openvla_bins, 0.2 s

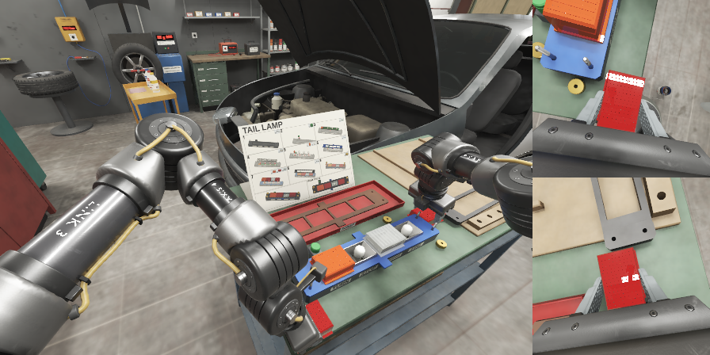R 531 118 740, 38 63 68, 42 54 -73, 59. L 86 309 477, 38 63 68, 42 54 -73, 59. Base. Camera 556, 0 -81 -59

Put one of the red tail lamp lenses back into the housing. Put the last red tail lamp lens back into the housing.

128 128 128 128 128 128 112 128 128 128 128 128 128 112 128 128 128
